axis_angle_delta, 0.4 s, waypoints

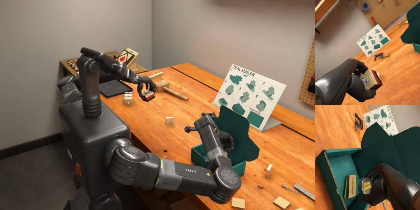R 545 -109 109, 14 -32 -93, 90 43 -1, 47, tips 15 15 125, 21 77 126, 4 77 126, -13 72 121, -28 73 109. L 416 336 261, 26 0 -97, -97 -1 -26, 45, tips 15 -13 124, 21 -73 125, 4 -73 125, -12 -73 122, -28 -69 110. Base. Camera -292 -878 934, 47 75 -46, 85 -53 0

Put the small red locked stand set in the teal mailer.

right position: 0.2 -0.2 -0.2; rotation: 0.71 -0.68 0.15 0.4; gripper: 3.2; thumb: 0.1 1.3 -0.2; index: -0.1 -0.9 -0.1; middle: 0.1 -0.4 -0.1; ring: 0.0 0.0 0.0; little: 0.0 0.0 0.0
left position: 0.0 -0.1 0.0; gripper: 3.0; thumb: 0.1 -2.2 -0.4; index: -0.1 1.3 -0.3; middle: 0.0 0.7 -0.2; ring: 0.1 0.3 -0.1; little: 0.0 0.0 0.0
base: 0.0 0.0 0.0
